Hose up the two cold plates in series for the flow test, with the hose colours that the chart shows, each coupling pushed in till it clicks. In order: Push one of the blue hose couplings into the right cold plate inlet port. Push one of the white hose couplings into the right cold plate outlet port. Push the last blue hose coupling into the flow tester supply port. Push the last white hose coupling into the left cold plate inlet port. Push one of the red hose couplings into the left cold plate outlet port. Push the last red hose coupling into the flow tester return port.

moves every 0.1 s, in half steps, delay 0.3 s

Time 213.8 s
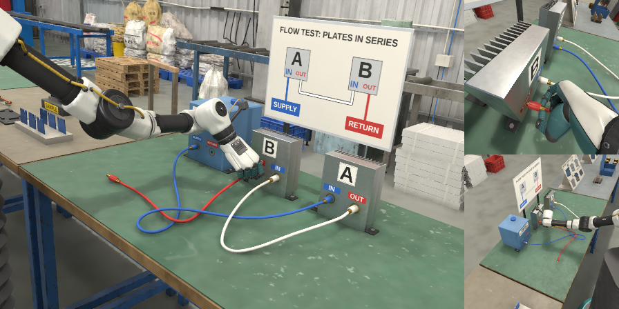C519 R523618555518589542571517432000t516537605i519556610m506545562r490543556l478542551e434563500

R508482519
R509484521
R508486519
R505488511
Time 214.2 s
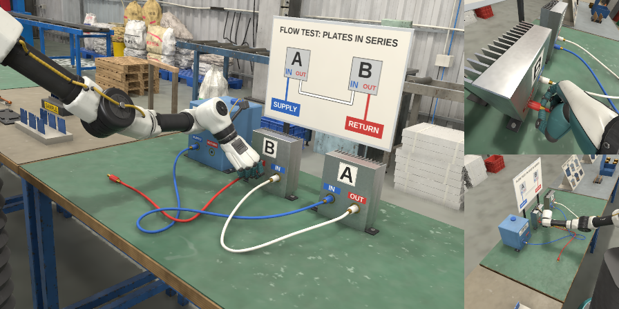C519 R523618556518589542571517432000t516537605i519557610m506545562r490543556l478542551e434563501

R501490502
R496490498
R494492494
hold
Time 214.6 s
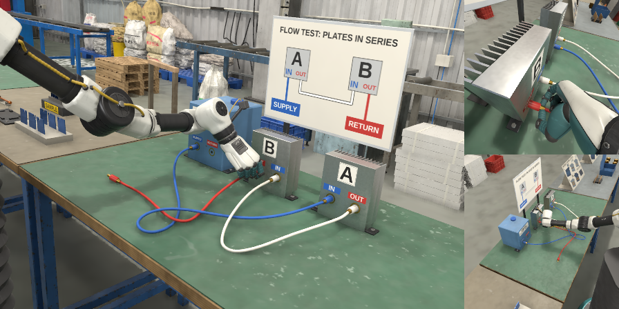C519 R523618556518589542571517432000t516537605i519557610m506545562r490543556l478542551e434563501

R493490497500498500500
hold
hold
hold
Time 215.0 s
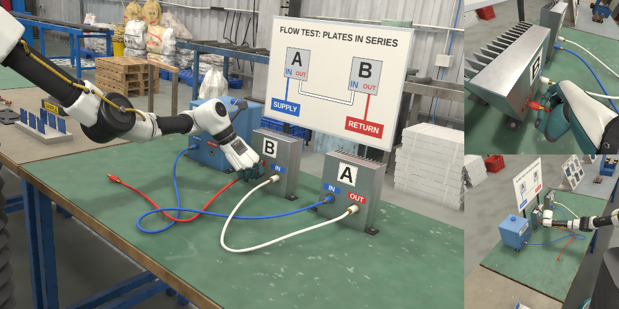C519 R523618555519589543572517433000t518537605i520556610m506545562r490543556l478542551e435565497

Rt500509496i501488492m500500501r500500501l500500501
R497492495t500501499i500496495m500499505r500499502
Rt499492501i499506497m500499506r500498505l501499504
Rt498490502i497511498m500498508r500498509l501498505
Rt499489502i499512499m500499507r500498507
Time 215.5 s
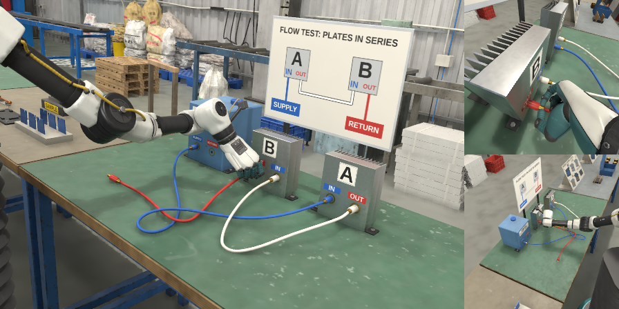C519 R523618555518589542572517433000t518537605i520556610m506545563r490543556l478542551e435565497

Rt500494500i498507500m500500506
Rt500498499r500500502l500500502
Ri499499500
R497496499l500500502
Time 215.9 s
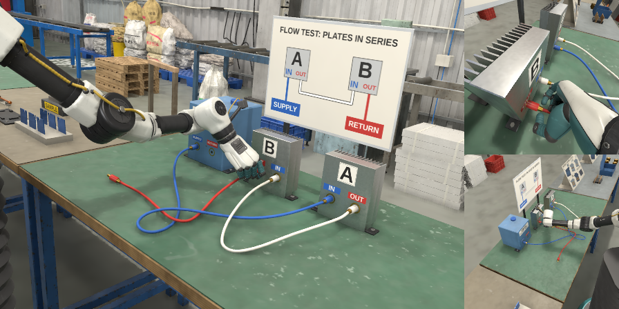C519 R523617555518589543573517433012t517528607i519566608m506543571r490540564l479540556e435565496

hold
R494486494
R488468489501500497500l500499501
R482454480501496494500
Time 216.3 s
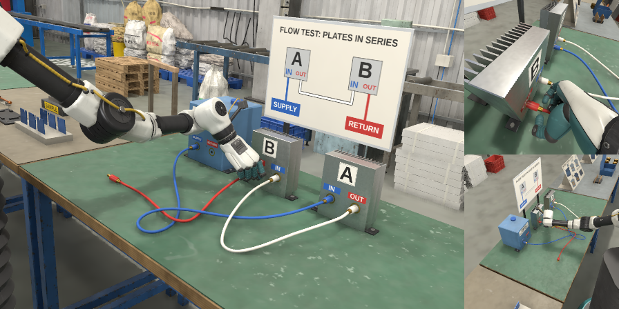C519 R523618555518589543573517433015t517526606i517568607m506544574r490540566l478540558e435565496

R474450471501490494500
R466454462502482492500l501500500
R460462457503478491500
R462474460503478493500
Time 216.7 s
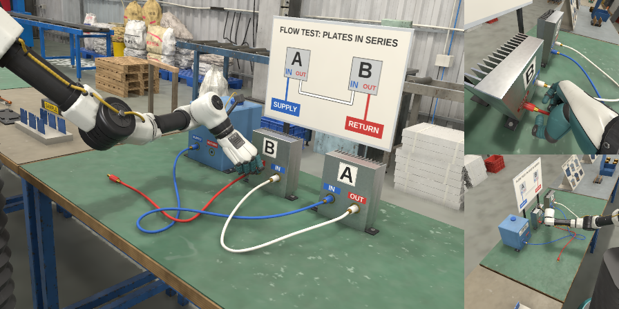C519 R521612553520588543574516435015t517526606i517567607m506544574r490540566l478539559e437566490

R470482472502482496500
R480488484502488499500
R490494495
hold
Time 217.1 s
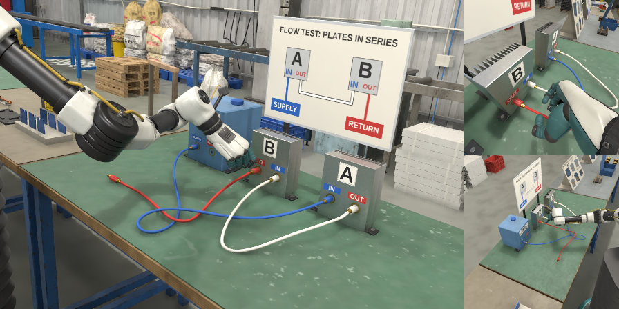C519 R514605545518586547583512446015t517526606i517567607m506544574r490540566l479539559e443563466

hold
hold
R477498508499490498500
R454502518498478497500
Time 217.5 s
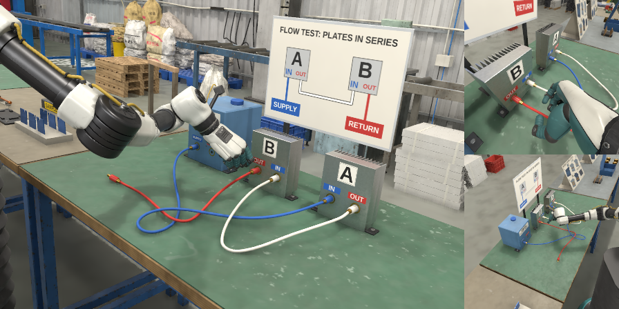C519 R512605544517586549585512449015t517526606i517567607m506544574r490540566l479539559e446559460

R431506526498468494500
R421506532498464494500
R415508534497462492500
R415510534497462492500
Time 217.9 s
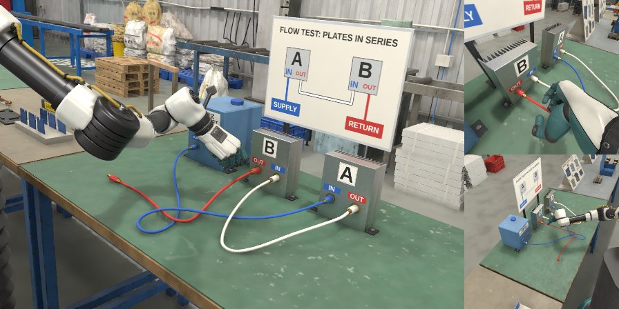C519 R506605546513586549590510458015t517526606i517567607m506544574r490540566l479539559e445559458

R415510531498460494500
R415510527501460494500
R415512517501460494500
R416512507501462494500
